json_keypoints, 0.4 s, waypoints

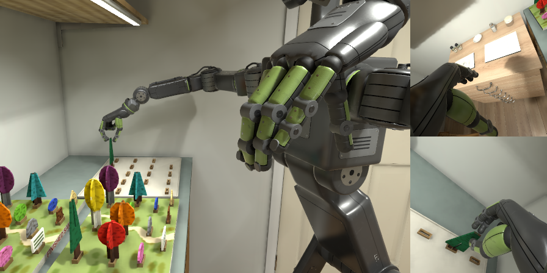R 471 -655 974, 13 -4 -99, 94 -31 13, 17, tips 15 31 124, 23 63 125, 6 62 125, -10 40 66, -21 39 60. L 358 358 1204, 0 0 -100, -100 0 0, 96, tips 15 12 123, 21 -106 124, 4 -106 125, -13 -107 122, -28 -104 102. Base. Camera 553 587 1282, -36 -90 -24, -93 37 2
{"right": {"points": [455.9, -651.1, 1092.5, 454.1, -649.7, 971.2, 488.5, -661.0, 976.0], "thumb": [14.8, 31.2, 124.4], "index": [23.3, 63.4, 125.2], "middle": [6.2, 62.2, 125.2], "ring": [-9.7, 40.3, 66.2], "little": [-21.4, 38.7, 59.6]}, "left": {"points": [358.3, 358.2, 1324.1, 300.1, 358.4, 1204.2, 416.1, 358.4, 1204.0], "thumb": [15.0, 12.0, 123.1], "index": [21.1, -105.6, 124.2], "middle": [4.0, -106.2, 125.3], "ring": [-12.6, -106.9, 121.5], "little": [-28.2, -104.4, 102.2]}, "base": [0.0, 0.0, 0.000]}

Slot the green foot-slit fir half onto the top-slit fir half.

{"right": {"points": [455.8, -650.8, 1079.9, 460.6, -651.6, 959.5, 481.9, -658.6, 962.5], "thumb": [14.9, 38.6, 124.5], "index": [23.3, 55.8, 125.3], "middle": [6.2, 53.8, 125.3], "ring": [-9.8, 39.6, 65.6], "little": [-21.0, 39.2, 59.2]}, "left": {"points": [358.5, 358.6, 1324.0, 300.4, 358.6, 1204.0, 416.4, 358.7, 1203.9]}, "base": [-0.1, -0.1, 0.000]}
